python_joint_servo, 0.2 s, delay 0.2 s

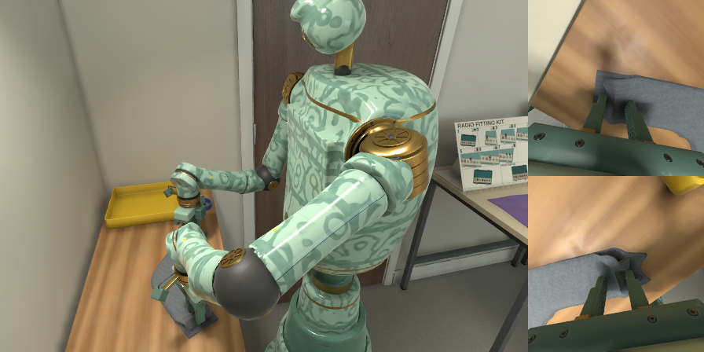R joints 17 9 -19 103 135 146 -6, 401 -184 25, 1 0 -100, -51 -86 -1, 30. L joints 77 28 -108 98 92 -79 125, 405 115 24, 1 0 -100, 43 -90 0, 30. Torso joints 424. Base. Camera 369 690 696, -19 -86 -48, -98 22 0
right.servo_j([0.291, 0.159, -0.328, 1.801, 2.355, 2.551, -0.109])
right.gripper.move(0.030)
left.servo_j([1.340, 0.486, -1.889, 1.711, 1.611, -1.387, 2.183])
left.gripper.move(0.030)
torso.move(0.424)
base.move(0.000, 0.000, 0.000)

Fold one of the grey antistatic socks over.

right.servo_j([0.291, 0.161, -0.331, 1.804, 2.354, 2.556, -0.109])
right.gripper.move(0.069)
left.servo_j([1.342, 0.486, -1.889, 1.711, 1.613, -1.388, 2.183])
left.gripper.move(0.068)
